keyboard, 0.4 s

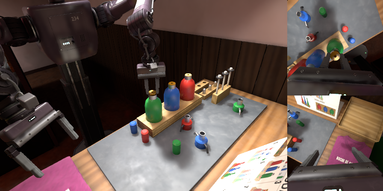R -251 331 283, 42 89 -16, -36 0 -93, 110. L 7 368 622, 0 100 0, -100 0 -2, 32. Base. Camera 585, -4 53 85, 100 8 0

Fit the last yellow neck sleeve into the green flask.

L> d1 f6 w1 z24
